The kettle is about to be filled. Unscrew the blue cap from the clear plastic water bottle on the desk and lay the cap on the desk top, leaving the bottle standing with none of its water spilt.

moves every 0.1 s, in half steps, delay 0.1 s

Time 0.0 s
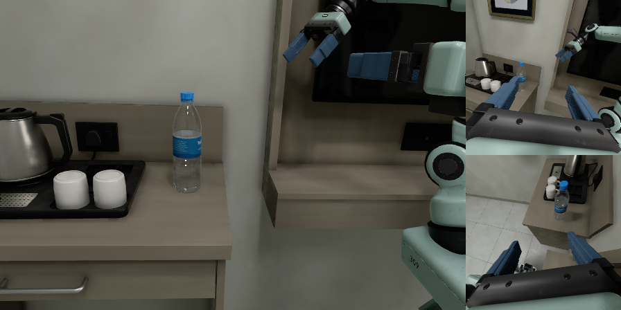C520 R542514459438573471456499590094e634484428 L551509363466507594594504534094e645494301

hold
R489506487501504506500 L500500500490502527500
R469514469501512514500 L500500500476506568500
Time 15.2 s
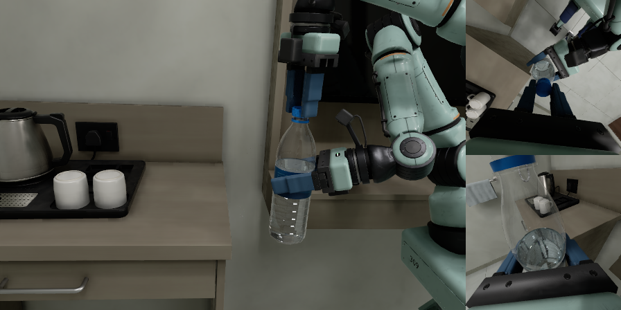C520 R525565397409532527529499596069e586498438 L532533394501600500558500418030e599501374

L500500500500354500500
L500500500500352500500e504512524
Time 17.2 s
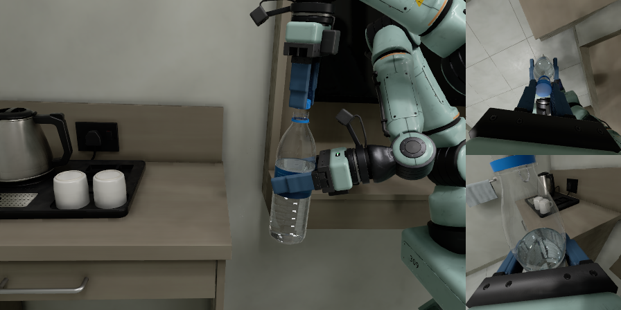C520 R525565397409532527529500596069e586498438 L532529394500600500550500587030e597506380

R471498533 Le490494479
R445498559
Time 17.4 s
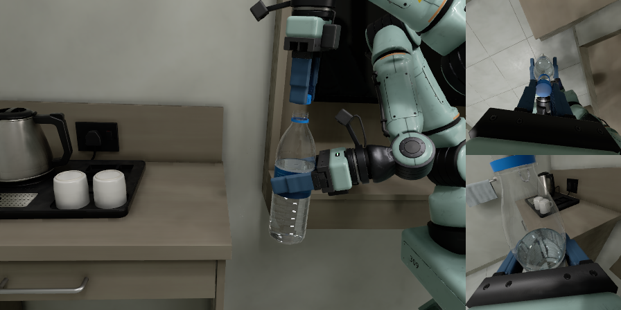C520 R524565398409532527529500596069e586498438 L532527394500600500550500586030e595506378

R423498585
R412498598 L488510503500504500500
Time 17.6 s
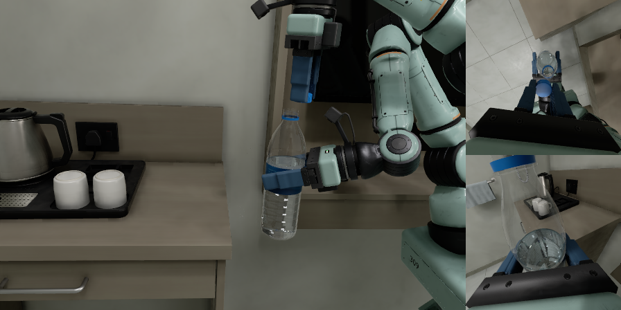C520 R521565401409532527529500596069e588498441 L532527394500600501550499587030e595506377

R407496604 L470528507500508500500
R405496607 L447550511500516502500
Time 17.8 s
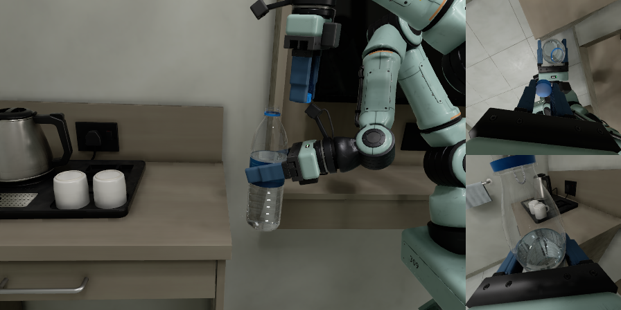C520 R512565410409532527529500596069e590498444 L532527394500600501551500586030e595506377

R403496609 L429570514500522504500
R403498609 L423582515500526504500
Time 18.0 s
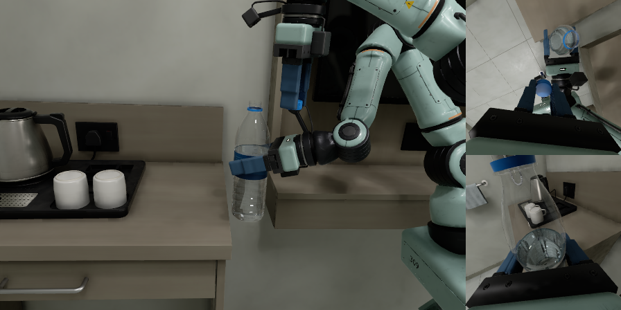C520 R504565419409532527529500596069e591497447 L527531395500600500555500584030e592508377

R405498607 L425588513500528504500
R405496607 L430590508500528504500
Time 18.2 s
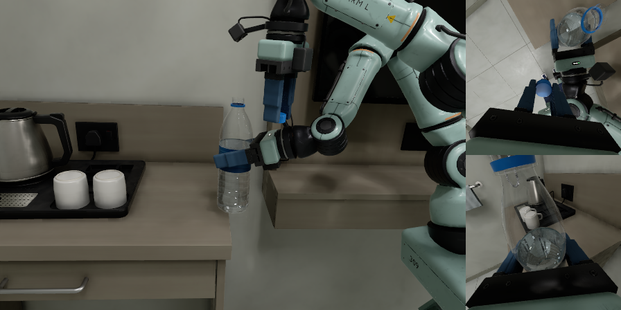C520 R496565428409532527529500596069e591498450 L521538396499600500561500579030e587512377

R405496607 L434590506502528504500
R407496604 L438592507503528506500
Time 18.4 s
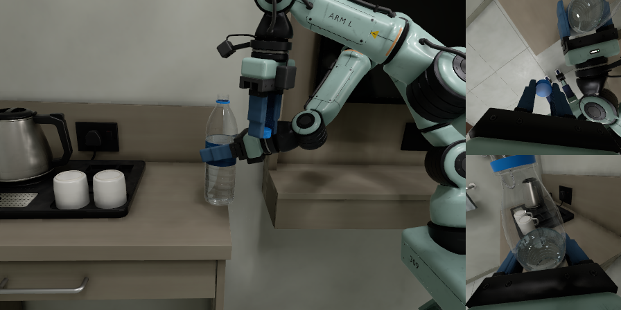C520 R488565436409532527529500596069e590499452 L515546397498600501567501574030e583516377

R409498602 L440594507500528504500
R418506591 L443602509501528506500
